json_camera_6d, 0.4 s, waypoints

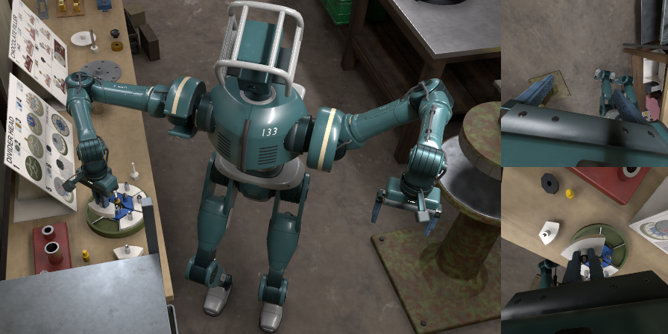R -433 101 1622, -5 69 72, -85 -41 33, 15. L 347 130 1284, -5 68 73, -96 -23 16, 110. Base. Camera 1426, 4 -68 -73
{"right": {"position": [-0.433, 0.101, 1.622], "rotation": [-0.521, 0.601, -0.606, -0.852, -0.406, 0.330], "gripper": 0.015}, "left": {"position": [0.347, 0.130, 1.284], "rotation": [-0.276, 0.693, -0.666, -0.960, -0.232, 0.156], "gripper": 0.110}, "base": [0.000, 0.000, 0.000]}

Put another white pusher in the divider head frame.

{"right": {"position": [-0.438, 0.129, 1.664], "rotation": [-0.453, 0.637, -0.624, -0.891, -0.355, 0.284], "gripper": 0.000}, "left": {"position": [0.348, 0.131, 1.284], "rotation": [-0.276, 0.694, -0.665, -0.960, -0.231, 0.157], "gripper": 0.110}, "base": [0.000, 0.000, 0.000]}
